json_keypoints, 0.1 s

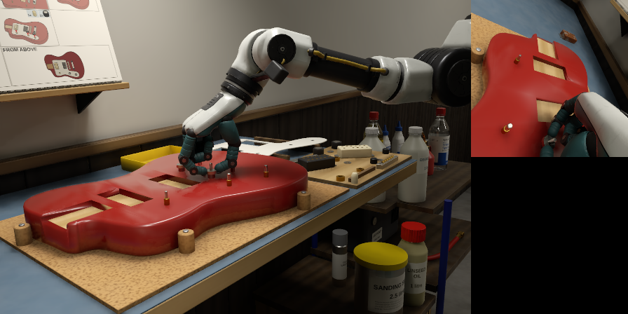R 626 -227 53, 0 0 -100, 100 10 0, 5, tips 18 32 107, 19 60 108, 7 45 69, -10 41 63, -22 41 56. Base. Camera 736 479 258, -21 -95 -24, -97 22 -4
{"arm": {"points": [625.9, -227.0, 172.8, 613.5, -228.3, 52.8, 638.6, -226.0, 52.8], "thumb": [18.3, 32.3, 106.8], "index": [18.6, 60.1, 108.2], "middle": [6.6, 44.8, 69.4], "ring": [-9.8, 40.6, 62.5], "little": [-21.5, 40.6, 56.4]}, "base": [0.0, 0.0, 0.000]}

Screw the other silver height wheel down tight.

{"arm": {"points": [626.3, -226.3, 171.6, 611.7, -227.8, 51.6, 641.3, -224.9, 51.6], "thumb": [19.4, 30.4, 105.7], "index": [17.8, 64.6, 107.1], "middle": [6.5, 44.8, 69.5], "ring": [-9.9, 40.6, 62.3], "little": [-21.3, 40.6, 56.0]}, "base": [0.2, 0.1, 0.000]}
